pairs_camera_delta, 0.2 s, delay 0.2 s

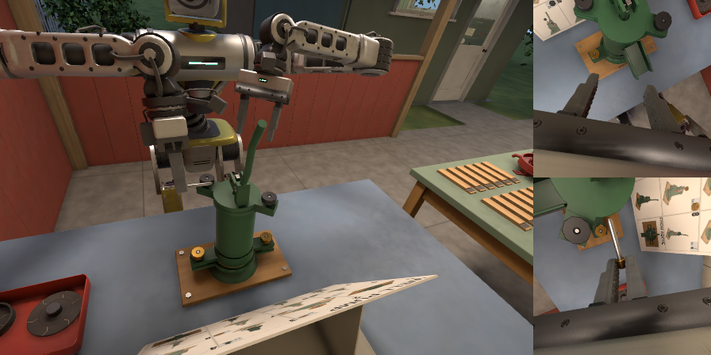R -155 12 473, 6 94 33, 35 29 -89, 11. L -26 -100 578, -23 95 19, -94 -27 20, 60. Base. Camera 570, 11 -80 -58

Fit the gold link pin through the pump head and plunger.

R: position x=+30 y=-3 z=+4 rotation rx=-0.7 ry=-0.8 rz=-1.5 grip=-10 | L: position x=+0 y=+0 z=+0 | base forward=+0 left=+0 turn_left=+0.0
